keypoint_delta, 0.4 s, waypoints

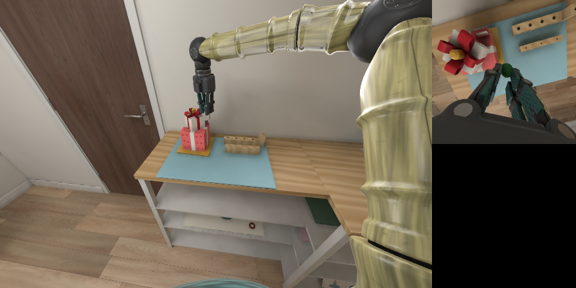R -43 266 656, 5 100 6, 77 0 -63, 20. Camera 543, 0 58 81, 100 0 0

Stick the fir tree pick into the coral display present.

R366489514507500500496501501
